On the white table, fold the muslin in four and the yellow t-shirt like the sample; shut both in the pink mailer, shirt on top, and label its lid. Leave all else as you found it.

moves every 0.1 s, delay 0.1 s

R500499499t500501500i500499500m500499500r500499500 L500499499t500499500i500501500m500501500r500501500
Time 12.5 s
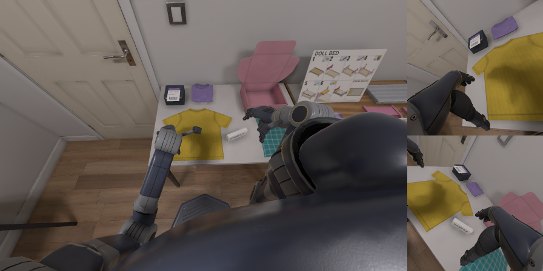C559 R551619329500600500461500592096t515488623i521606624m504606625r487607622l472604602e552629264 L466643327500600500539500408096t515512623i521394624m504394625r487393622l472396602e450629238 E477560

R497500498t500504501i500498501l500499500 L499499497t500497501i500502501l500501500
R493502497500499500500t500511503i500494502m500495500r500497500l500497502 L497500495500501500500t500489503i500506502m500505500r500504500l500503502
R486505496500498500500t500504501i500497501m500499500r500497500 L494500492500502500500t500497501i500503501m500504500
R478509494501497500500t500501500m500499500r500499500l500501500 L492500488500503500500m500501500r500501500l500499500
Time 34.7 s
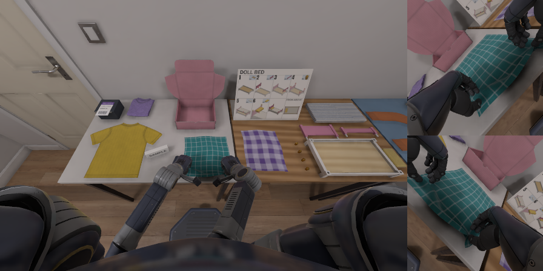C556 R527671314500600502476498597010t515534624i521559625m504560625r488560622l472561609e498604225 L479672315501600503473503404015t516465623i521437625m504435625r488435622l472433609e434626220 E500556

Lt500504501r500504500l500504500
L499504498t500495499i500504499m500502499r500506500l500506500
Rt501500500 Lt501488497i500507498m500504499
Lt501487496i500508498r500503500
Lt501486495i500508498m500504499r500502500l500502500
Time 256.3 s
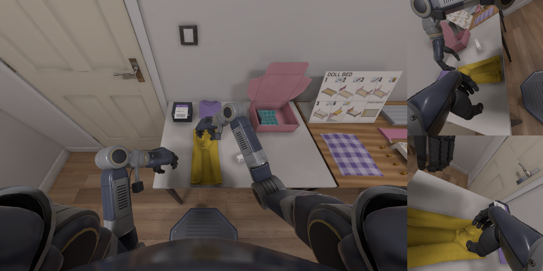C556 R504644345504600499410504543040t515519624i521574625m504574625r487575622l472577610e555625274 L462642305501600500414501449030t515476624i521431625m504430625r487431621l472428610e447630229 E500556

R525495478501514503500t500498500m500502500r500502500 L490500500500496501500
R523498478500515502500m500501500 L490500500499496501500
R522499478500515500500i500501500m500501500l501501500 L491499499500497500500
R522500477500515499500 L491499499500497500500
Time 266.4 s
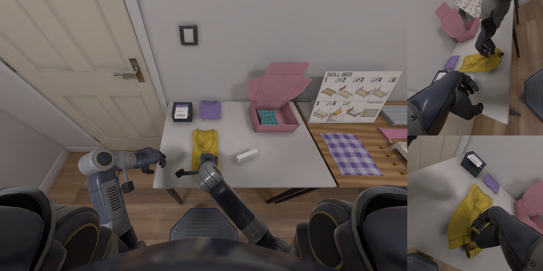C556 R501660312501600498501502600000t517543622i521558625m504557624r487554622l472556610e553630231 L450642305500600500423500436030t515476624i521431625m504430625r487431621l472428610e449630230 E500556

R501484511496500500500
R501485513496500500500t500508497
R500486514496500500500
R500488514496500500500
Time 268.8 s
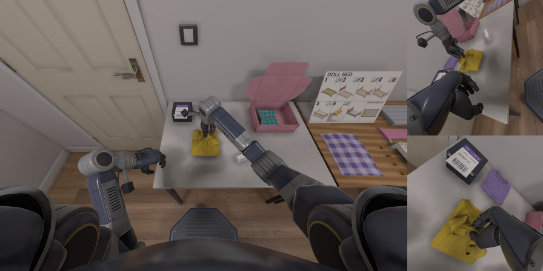C556 R502654355500592462501538592000t516543622i520558625m504556624r487553622l472555610e555613294 L450642305500600500423500436030t515476624i521431625m504430625r487431621l472428610e449629229 E500556

R501511511497500500500
R501510509497500500500
R501508506498500500500
R500507504498500500500
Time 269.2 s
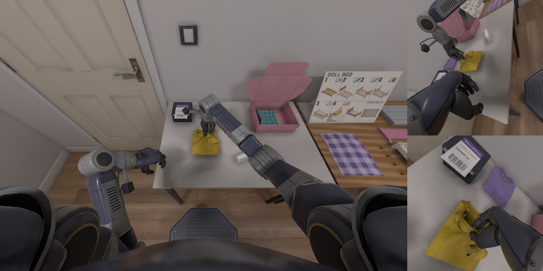C556 R502659360500590457501543590000t516543622i520558625m504556624r487553622l472555610e553609297 L450642305500600500423500436030t515476624i521431625m504430625r487431621l472428610e449629229 E500556

R500505503
R501503502
hold
hold
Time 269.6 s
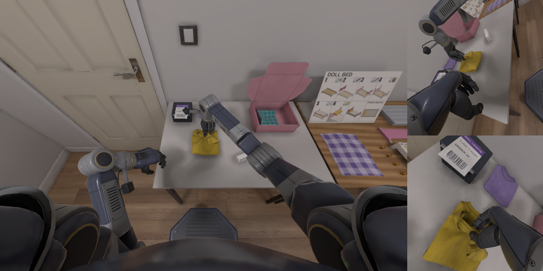C556 R502661361500590456501544590000t516543622i520558625m504556624r487553622l472555610e551608299 L450642305500600500423500436030t515476624i521431625m504430625r487431621l472428610e449629229 E500556

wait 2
R500499500t500507498i500494498m500498500
R500499502t500505498i500495498m500499500
R500500504t499503499i500496498r500499500
R500500505500500501500i500496499l500499500
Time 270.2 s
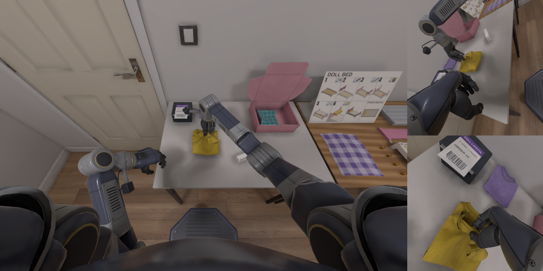C556 R502661362500590456501544590000t516543623i521558625m504556625r487553622l472555610e551608299 L450642305500600500423500436030t515476624i521431625m504430625r487431621l472428610e449629229 E500556

R500500504t499502500i500497499
R500501504t499501500
R500502504
R501502504501500500500
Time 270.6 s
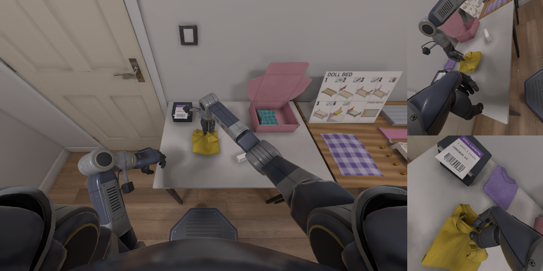C556 R502661364500590455501545590000t516542623i521558625m504556625r487552622l472554610e550606300 L450642305500600500423500436030t515476624i521431625m504430625r487431621l472428610e449629229 E500556

R501503502
R500502501t500501499m499500500
R500500501t500499500i500499500r500502500l500502500
Rt499494501i500502500m500503501r500506500l500506500
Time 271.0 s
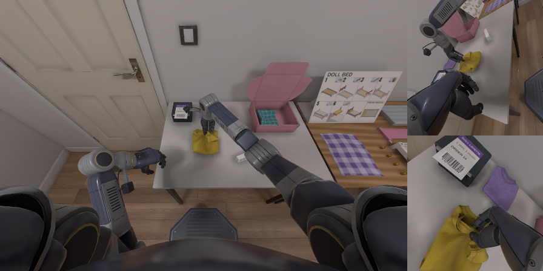C556 R502663366500590456501544590001t516541623i521558625m504556625r487552622l472554610e549605301 L450642305500600500423500436030t515476624i521431625m504430625r487431621l472428610e449629229 E500556

R501498500501500500500t499492501i500503500m500505500r500509500l500507500
R501498500503500500500t500492501i500504500m500505500l500508500
R501498500504500500500t500493500i500505500m500505500r500507500l500507500
R500497500503500500500
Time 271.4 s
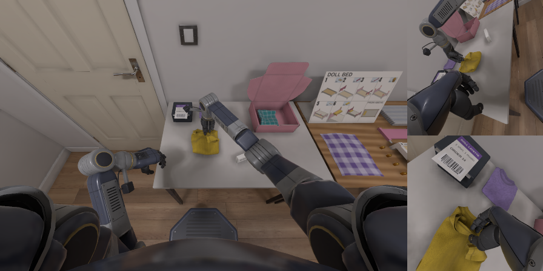C556 R502662366500591458501542591012t515534624i521560625m504561625r487561622l472562610e550606301 L450642305500600500423500436030t515476624i521431625m504430625r487431621l472428610e449629229 E500556

R500497500503500500500t500494500i500505500m500505500r500506500l500506500
R501498500504500500500t500496500m500504500
R501498500504500500500t500494500i500506500m500506500r500505500l500506500
R500497500503500500500t500496500
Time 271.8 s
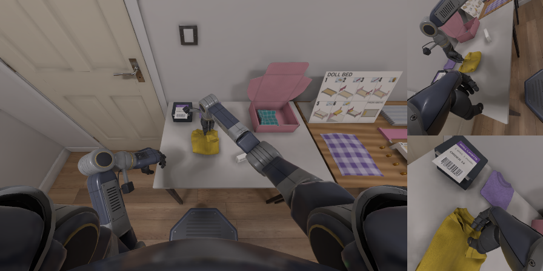C556 R502662367500593463501537593024t515527624i521566625m504566625r487567622l472569610e551607299 L450642305500600500423500436030t515476624i521431625m504430625r487431621l472428610e449629229 E500556

R500497501503500500500t500495500i500505500m500505500r500504500l500505500
R501498500503500500500
R501498499502500500500
R501499499501500500500
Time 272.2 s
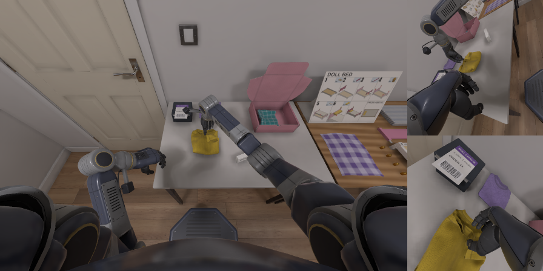C556 R502661368500594467501533594035t515522624i521572625m504572625r487572622l472575610e552608298 L450642305500600500423500436030t515476624i521431625m504430625r487431621l472428610e449629229 E500556

hold
hold
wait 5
R501498499501500500500r500501500
R501496498503501500500t500497500i500503500m500502500r500503500l500502500
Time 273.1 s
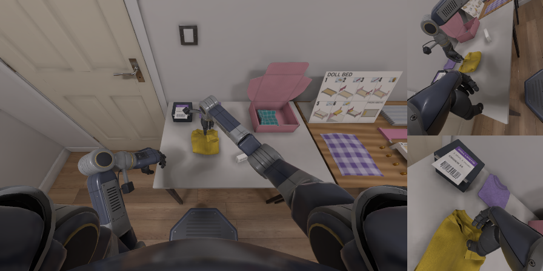C556 R502661368500595468501532595036t515521624i521572625m504573625r487572622l472575610e552609298 L450642305500600500423500436030t515476624i521431625m504430625r487431621l472428610e449629229 E500556

R501493497505501500500
R501491496506502500500t500496500i500504500m500504500r500504500l500504500
R501490495508502500500t500497500i500503500r500503500
R502489495509502500500t500496500i500504500m500504500r500504500l500504500e510507492
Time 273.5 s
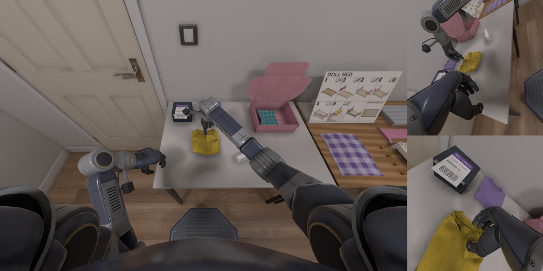C556 R502658367499597476503524597043t515518624i521576625m504576625r487576622l472578610e554611296 L450642305500600500423500436030t515476624i521431625m504430625r487431621l472428610e449629229 E500556

R503490494509502499500t501496500i500504500m500504500r500504500l500504499
R503492494509503499500t501496500m500504500r500504500l500504499
R503495494509503500500t500496500i500504500m500504500r500504500l500504500
R504496494510502500500t500496500m500503500r500503500l500503500
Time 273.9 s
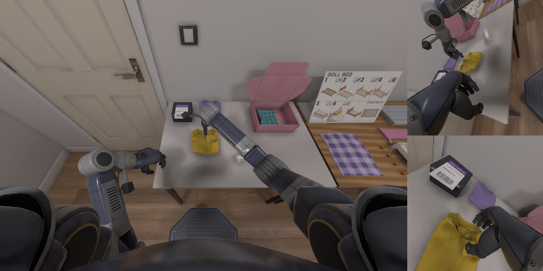C556 R503654366499599490507510599052t515513624i521580625m504581625r487581622l472583609e558615291 L450642305500600500423500436030t515476624i521431625m504430625r487431621l472428610e449629229 E500556

R504497493510502499500t500495500i500505500m500505500r500505500l501502501
R505499493509504499500i500503500m500503500r500503500l501503500
R507501493509504499500t500494500i500506500m500506500r500506500l501503500
R510503492509504498500t500497500i500503500m500503500r500503500l500503499
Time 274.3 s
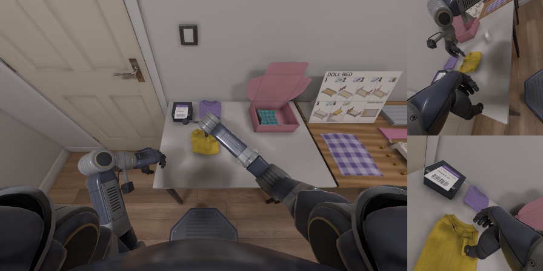C556 R505653364500600504512496599062t515508624i521585625m504585625r487586622l473588609e560619284 L450642305500600500423500436030t515476624i521431625m504430625r487431621l472428610e449630229 E500556

R511505492508504498500t500493500i500507500m500507500r501507500l500507498
R511506492508504499500t500497500i500503500m500503500r501503500l500503499
R510506492509504499500t500492500i500508500m500508500r500508500l499509497
R509507493509504498500t500497500i500502500m500503500r500503500l499504498
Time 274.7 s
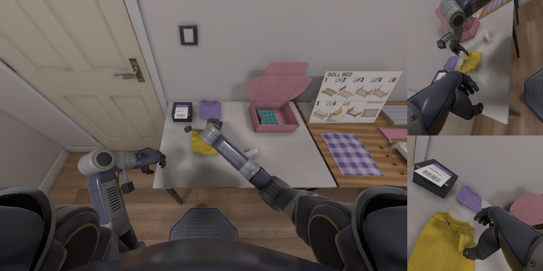C556 R510656361503599517518483597074t515502624i521592625m504592625r488592622l473592608e561624275 L450642305500600500423500436030t515476624i521431625m504430625r487431621l472428610e449630229 E500556

R506508496507503499500t500494500i500505500m500506500r500506500l500506497
R503510499504502500500i500503500
R502511500
R501511500l499504498
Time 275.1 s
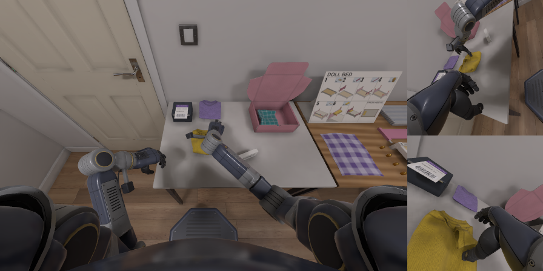C556 R512659360505597525521474594087t515496624i521598625m503598625r488599622l473595607e561627268 L450642305500600500423500436030t515476624i521431625m504430625r487431621l472428610e449630230 E500556

R501508500
R500505500
hold
hold
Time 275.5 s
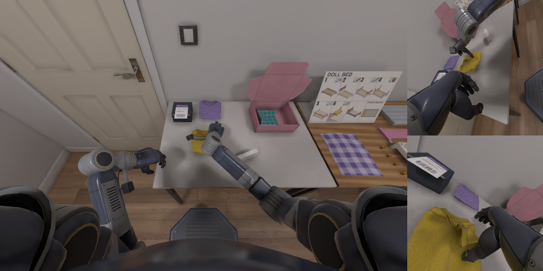C556 R513663361505597525521474594088t515495624i521598625m503598625r488599622l473595607e561627267 L450642305500600500423500436030t515476624i521431625m504430625r487431621l472428610e449630230 E500556

hold
R501499501500500499500
R501499503
R501499504
R501500506
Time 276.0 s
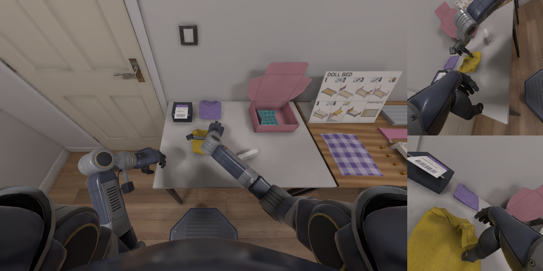C556 R513663362506597525521474594088t515495624i521598625m503598625r488599622l473595607e561627268 L450642305500600500423500436030t515476624i521431625m504430625r487431621l472428610e449630230 E500556

R501500508
R502499509
R502499509
R502499509
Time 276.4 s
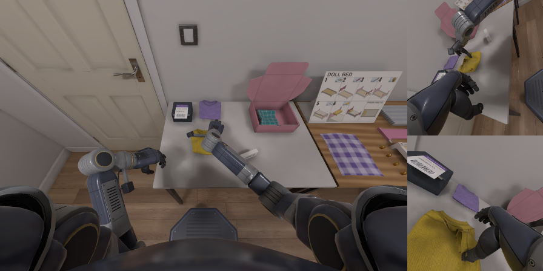C556 R513663365506597525521474594088t515495624i521598625m503598625r488599622l473595607e561626271 L450642305500600500423500436030t515476624i521431625m504430625r487431621l472428610e449630229 E500556

R503495508
R503491507
R504489507
R504489507e504495509
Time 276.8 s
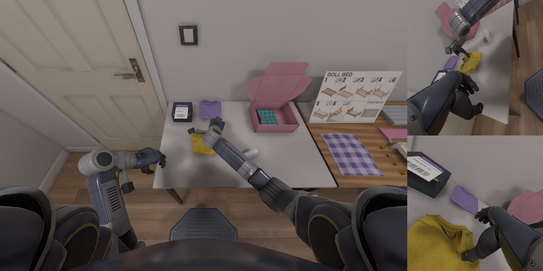C556 R514661369506597525521474594088t515495624i521598625m503598625r488599622l473595607e561624274 L450642305500600500423500436030t515476624i521431625m504430625r487431621l472428610e449629229 E500556

R504490508
R504490509
R505493510
R505496510
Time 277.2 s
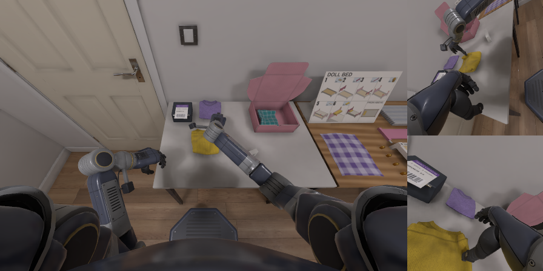C556 R516657373506597525521474594088t515495624i521598625m503598625r488599622l473595607e562622278 L450642305500600500423500436030t515476624i521431625m504430625r487431621l472428610e449629229 E500556

R504500510
R504502511
R505504511
R505505510
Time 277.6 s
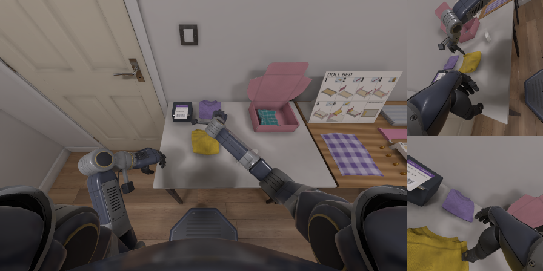C556 R518657378506597525521474594088t515495624i521598625m503598625r488599622l473595607e562621281 L450642305500600500423500436030t515476624i521431625m504430625r487431621l472428610e449629229 E500556

R504506509
R503508509
R503509508
R504508508
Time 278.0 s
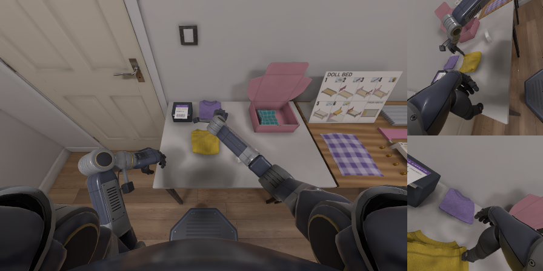C556 R519660383506597525521474594088t515495624i521598625m503598625r488599622l473595607e562619284 L450642305500600500423500436030t515476624i521431625m504430625r487431621l472428610e448629229 E500556

R504504510
R504500510
R504495507
R503492503
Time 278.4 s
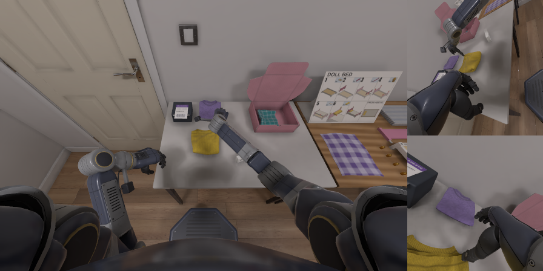C556 R521662387506597525521474594088t515495624i521598625m503598625r488599622l473595607e561618286 L450642305500600500423500436030t515476624i521431625m504430625r487431621l472428610e448629229 E500556

R503490500
R502489498
R501489497
R501488496
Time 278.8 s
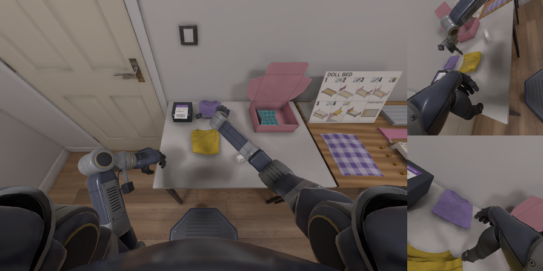C556 R522658388506597525521474594088t515495624i521598625m503598625r488599622l473595607e562617287 L450642305500600500423500436030t515476624i521431625m504430625r487431621l472428610e449629229 E500556

R501487495
R500488495
R501490495e504499501
R501491495
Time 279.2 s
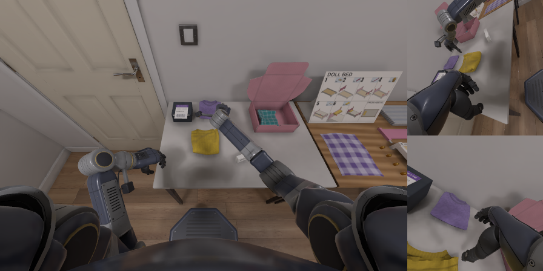C556 R522653386506597525521474594088t515495624i521598625m503598625r488599622l473595607e563618286 L450642305500600500423500436030t515476624i521431625m504430625r487431621l472428610e449629229 E500556

R500493496
R500496497
R500497498
hold
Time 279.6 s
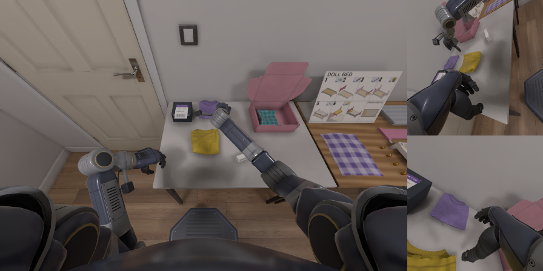C556 R522651385506597525521474594088t515495624i521598625m503598625r488599622l473595607e564617286 L450642305500600500423500436030t515476624i521431625m504430625r487431621l472428610e448630229 E500556

hold
R499499496
R497497492500499500500t500499500i500501500r500501500l499504498
R494496486500498500500
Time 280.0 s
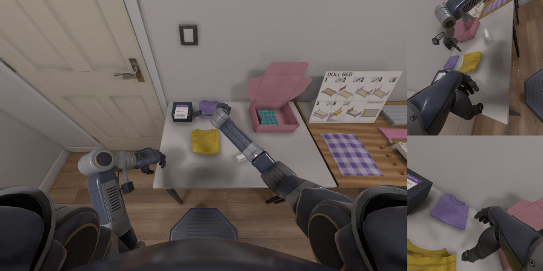C556 R522650384506597525521474594088t515495624i521598625m503598625r488599622l473595607e564618286 L450642305500600500423500436030t515476624i521431625m504430625r487431621l472428610e449629229 E500556

R491495481499497500500t500499500i500501500m501502500r500501500l499505498
R489495476498497500500i500501500
R488495475498496501500t500499500i500501500m500502500r500501500
R488496475499496501500l500502499
